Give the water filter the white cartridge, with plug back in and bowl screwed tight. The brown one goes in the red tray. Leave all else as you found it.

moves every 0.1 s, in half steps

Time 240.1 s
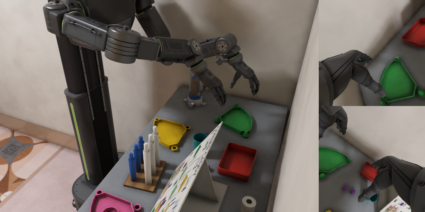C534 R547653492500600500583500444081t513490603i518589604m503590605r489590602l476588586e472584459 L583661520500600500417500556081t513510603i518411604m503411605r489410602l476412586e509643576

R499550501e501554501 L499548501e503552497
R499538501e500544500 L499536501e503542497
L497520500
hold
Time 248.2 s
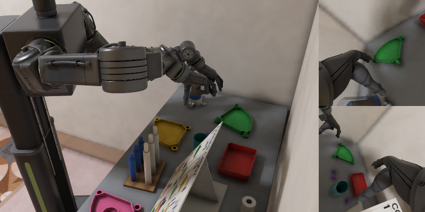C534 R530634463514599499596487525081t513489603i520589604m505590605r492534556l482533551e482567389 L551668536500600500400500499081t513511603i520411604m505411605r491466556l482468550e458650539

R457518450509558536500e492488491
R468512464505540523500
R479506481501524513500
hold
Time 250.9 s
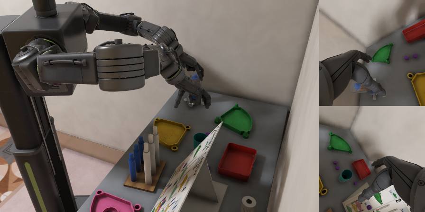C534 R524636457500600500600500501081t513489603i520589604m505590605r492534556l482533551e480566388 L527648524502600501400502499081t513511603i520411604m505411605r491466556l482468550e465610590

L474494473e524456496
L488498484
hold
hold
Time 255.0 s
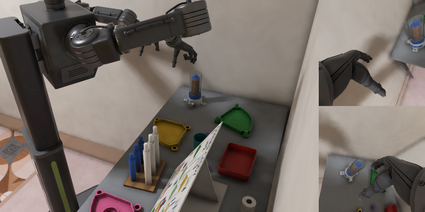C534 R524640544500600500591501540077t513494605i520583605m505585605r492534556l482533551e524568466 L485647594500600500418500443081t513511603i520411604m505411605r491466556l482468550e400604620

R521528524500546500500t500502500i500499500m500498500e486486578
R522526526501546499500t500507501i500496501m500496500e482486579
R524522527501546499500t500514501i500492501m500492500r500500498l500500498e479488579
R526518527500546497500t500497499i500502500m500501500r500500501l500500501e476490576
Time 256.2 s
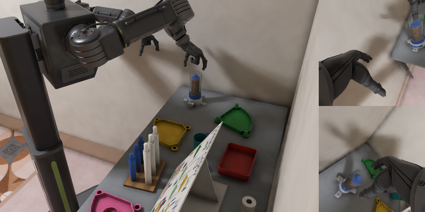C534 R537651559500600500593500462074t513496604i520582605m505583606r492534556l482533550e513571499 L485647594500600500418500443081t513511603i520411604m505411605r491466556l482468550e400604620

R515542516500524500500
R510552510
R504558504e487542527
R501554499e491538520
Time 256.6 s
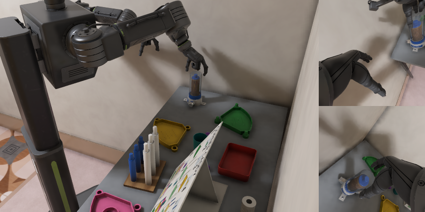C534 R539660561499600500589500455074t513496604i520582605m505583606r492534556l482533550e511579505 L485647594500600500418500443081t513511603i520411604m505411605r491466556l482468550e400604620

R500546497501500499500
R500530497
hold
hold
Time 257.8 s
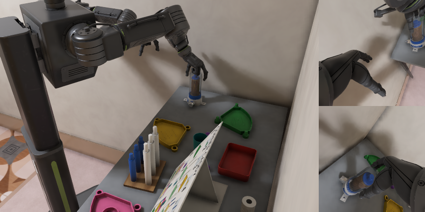C534 R539665561500600500589500455074t513496604i520582605m505583606r492534556l482533550e511583506 L485647594500600500418500443081t513511603i520411604m505411605r491466556l482468550e400604620

R499498496t500503500i500497500m500498500
Rt500506500i500495500m500496500
Ri500495500m500496500
R500498494t500505500i500495500m500496500
Rt500505500i500495500m500495500
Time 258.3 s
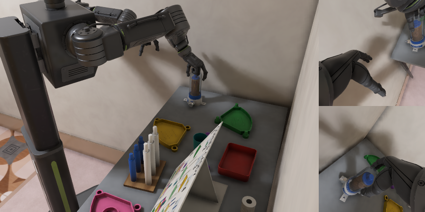C534 R539665561500600500589500455062t513503604i520576605m505578605r492534556l482533550e511583506 L485647594500600500418500443081t513511603i520411604m505411605r491466556l482468550e400604620

Rt500505500i500495500m500495500
Rt500505500i500495500m500495500
Rt499500500i500495500m500495500
Ri500495500m500495500
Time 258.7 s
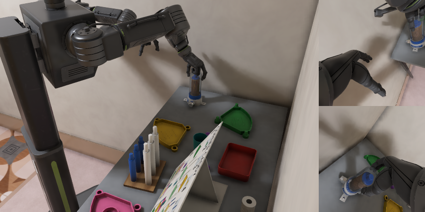C534 R539665561500600500589500455055t513504604i520571605m505572606r492534556l482533550e511583505 L485647594500600500418500443081t513511603i520411604m505411605r491466556l482468550e400604620

Ri501500500m500495500
Rm500495500
R497500497t500501500i500501500m500495500
Rt500511500i499495500m500496499r500500499
Rt502531495i498485498m500486496r500500498l500500498
Rt504548486i498476495m499478492r500500497
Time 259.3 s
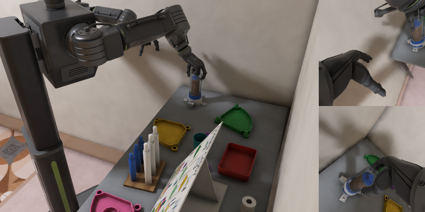C534 R539665561500600500589500455051t512506604i520569605m505569605r492534555l482533550e511583505 L485647594500600500418500443081t513511603i520411604m505411605r491466556l482468550e400604620

R499498499500492500500t505551482i498474494m499475491l501500498
R500498497500456500500t506551480i498472493m499473490r500500498l501500498
R500498497500414500500r500500498e536484443
R500498497500380500500i498471493r500500498l500500498e554492403
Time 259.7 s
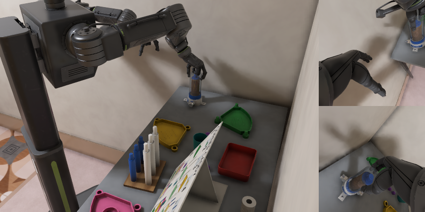C534 R539665560500600500596500473048t517507605i519569605m502567605r492534552l483533547e513581502 L485647594500600500418500443081t513511603i520411604m505411605r491466556l482468550e400604620

R500498500501364499500t500550480r500500498l500500498e559510385
R500498500503358500500e553516379
R497496500503358500500t496550480r500500498l500500498
R496498499500358500500e529512406
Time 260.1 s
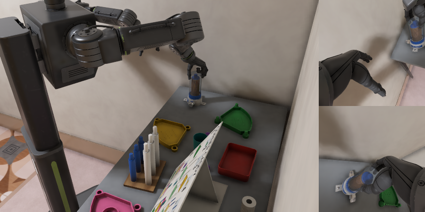C534 R540665561499600499587501550048t516507605i519569605m502567605r492533550l482533545e522582483 L485647594500600500418500443081t513511603i520411604m505411605r491466556l482468550e400604620

R494498497500362500500
R494498494503380500500m502473490r500501498l500501499
R497498494504400499500e505510479
R499496496504416499500
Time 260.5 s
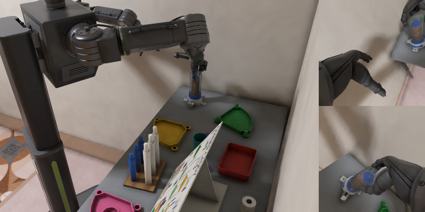C534 R539665561500600499532501595048t510509604i520570605m505570605r492534548l482534544e524581475 L485647594500600500418500443081t513511603i520411604m505411605r491466556l482468550e400604620

R499496496501416499500e503596466
R500498494499404501500
R502498493500388503500t507549481m499471489r499501499l500501499
R500498492500374503500
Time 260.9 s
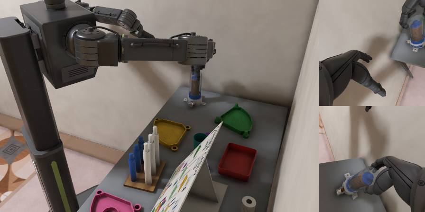C534 R539665561501600498480502598048t510509604i521570605m506570605r492534548l482535544e524596472 L485647594500600500418500443081t513511603i520411604m505411605r491466556l482468550e400604620

R499498493501374504500t504536490i497478496m499478494r500501500
R497498491501404504500t500511499i499493500m499493499r501500500l500499500e466524600
R497498491501442504500t499500500i500501500m499500500r501499501l500499501
Rt499499500i500501500m500501500
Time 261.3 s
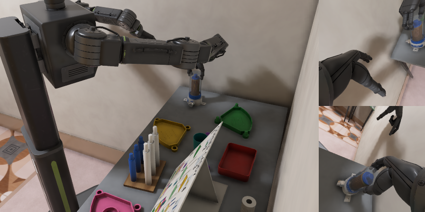C534 R539665561500600500429500571051t510508604i521572606m506572606r492535547l481534543e519603486 L485647594500600500418500443081t513511603i520411604m505411605r491466556l482468550e400604620

R499498493499502499500t500498500i500501500m500501500
R499498493499548499500t500497500i500501500m501500500
R500498494499592499500t501494499i500504500m501504500r500500501l500500501e533476413
R499498496500622500500t502490499i499510499m500509499r500499502l500500502
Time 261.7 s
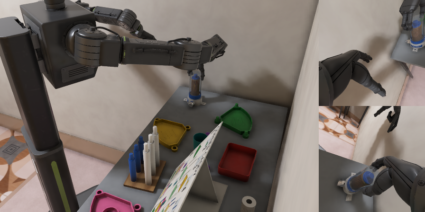C534 R540665561501600499443501582058t510505604i522575605m506576606r492534548l481534544e522601480 L485647594500600500418500443081t513511603i520411604m505411605r491466556l482468550e400604620

R497498497501630501500t502493500i498511499m499511499r499500505l500499503e525422437
R493498498503616503500t502497500i498508499m499506499r499500504
R490496498506600503500i499500500m499500500r499500503
R490498498503586503500t501502500i500495500m500495500r500500502l501500501e498430521
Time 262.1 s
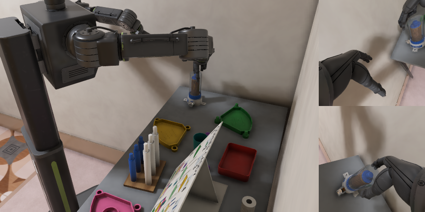C534 R540665560501600499508501600073t512499604i520585605m505584605r492534553l481533547e525587473 L485647593500600500418500443081t513511603i520411604m505411605r491466556l482468550e400604620

R492498497503590503500i500494501m500495501r500500502l501500501e498486507 Le500500500
R496498499501608501500i500496500m500496500l501500501e500534503 Le500500500
R501496499501628499500r500500502l500500501
R506494500503638497500i500499500l500500501e488540551
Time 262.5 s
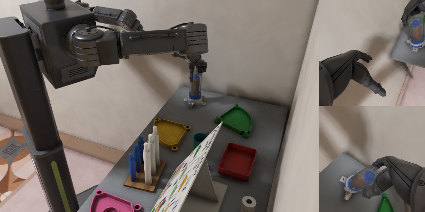C534 R539665560498600498561502579066t512500604i520579605m505579605r492534555l482533548e525588474 L485647594500600500418500443081t513511603i520411604m505411605r491466556l482468550e400604620

R504494501501642496500l500500501e479524579
R499498501500642497500l500500501e468502603
R496500499499642499500l500500501e455482624
R497498497497642497500e439466639
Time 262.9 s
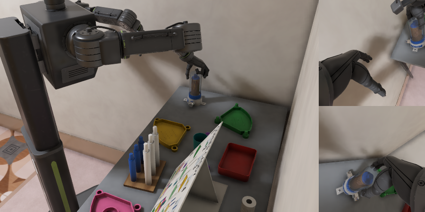C534 R539665561498600500599502510066t512500604i520579605m505578605r492534556l482533549e520589488 L485647594500600500418500443081t513511603i520411604m505411605r491466556l482468550e400604620

R497494497497620497500t500507500i500494500m500494500e438468620
R499492499499582496500i500488500m500489500
R497494500499542499500t500507500m500489500
Rt500501500i500495500m500495500
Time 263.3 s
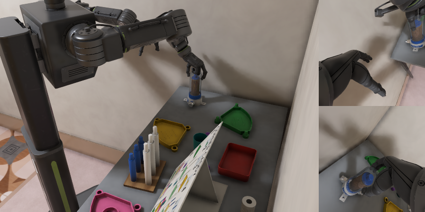C534 R539665561500600500590500457053t512505604i520570605m505570605r492534556l482533549e513585503 L485647594500600500418500443081t513511603i520411604m505411605r491466556l482468550e400604620

R499498496500506500500t501511500i500496500m500497499
Rt503531495i499487498m500488497r500500498l501500499
Rt505548485i498477496m499479494l501500498
R500498497500500500500t506551480i497474494m499476492r500500497
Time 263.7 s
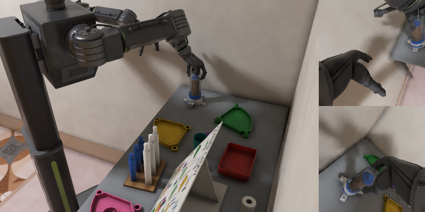C534 R539665561500600500589500455049t511508604i521570605m505569605r492534554l482533549e512586504 L485647594500600500418500443081t513511603i520411604m505411605r491466556l482468550e400604620

R500498497500492500500t506548482l500500498
R501498496500456500500t506541488i498479496m500480495r500500498l500500498e513478479
R501498496500412500500t505534491i499482497m500483496r500500498
R501498496500380500500t504527495i499486499m501488498r500500498l500500498e545474417
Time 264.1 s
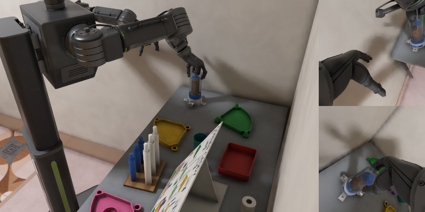C534 R539665561500600500596500474049t512508604i520569605m504569605r492533552l482533546e514583501 L484647594500600500418500443081t513511603i520411604m505411605r491466556l482468550e400604620

R500498497500364500500t503520497i499490499m501491498r500500498e551492395
R500498497500360500500t501516498i499492499m501494499r500500498l500501498
R497498497501358501500t500512499i499493499m500495499r500500498e539510393
R497498497501358501500t499513499r500501498l500501498
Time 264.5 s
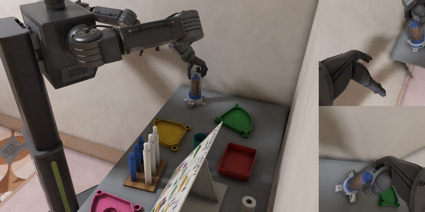C534 R540665561500600499587501549050t514507604i520570605m505569605r492533550l482534544e522581484 L485647594500600500418500443081t513511603i520411604m505411605r491466556l482468550e400604620

R496498496501362501500t499519498i499489499m500492498e518506430
R496498496503378500500t499521497i499486499m500489498l500501499
R497496497504398499500r500501499e506516472
R499496499504412499500i499484499m501487498e506560469
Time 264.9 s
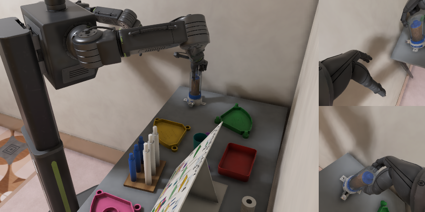C534 R539665561500600498533502594050t513509604i520572605m504571605r492534548l482535543e524581475 L485647594500600500418500443081t513511603i520411604m505411605r491466556l482468550e400605620

R499496499504410499500e503604466
R499498496503398500500
R499498493501384501500
R499498493503372503500i499486499r499501499
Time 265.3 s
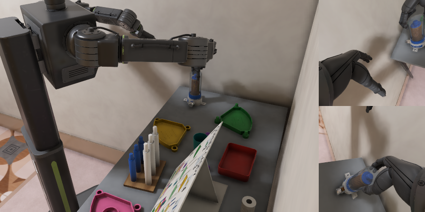C534 R540665561502600498478502598050t513509604i520572605m505571605r492535548l482535543e524597472 L485647594500600500418500443081t513511603i520411604m505411605r491466556l482468550e400604620

R496498493503376503500t500513499i499490500m500492499r500501500e466546603
R495498491504408504500t500503500i500497500m500498500r501500500e470520593
R495498491503446503500t500499500i499500500m500500499r500499500
Rt501498500i500501500m500501500
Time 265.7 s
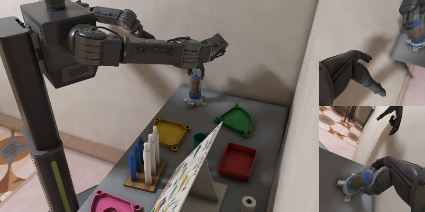C534 R539664561500600500429500571052t512508604i520573605m505572605r492535547l482535543e520602485 L485647594500600500418500443081t513511603i520411604m505411605r491466556l482468550e400604620

R496498493500504500500t501498500i500501500m500501500
R497498494499550499500t501497500i500501500m501501500
R499498496499594499500t500492500i500506500m501505500r500500502l500500501
R499498496500622500500i500508500m501506500r500499503l500498504e530456407
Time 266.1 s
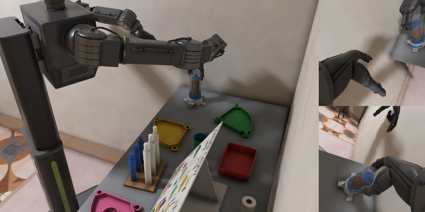C534 R540665560501600499445502583059t512505604i520576605m506576605r492535548l482535543e522601479 L485647594500600500418500443081t513511603i520411604m505411605r491466556l482468550e400604620

R497496497503630500500t500495500i500507500m500506500r500499506l500499503e524420438
R493496498504618501500i500501500m500502500l501498504
R493498498506602503500i500497500m499499500l500500503e506416500
R490498498504592504500r500500502e501462504 Le503498500
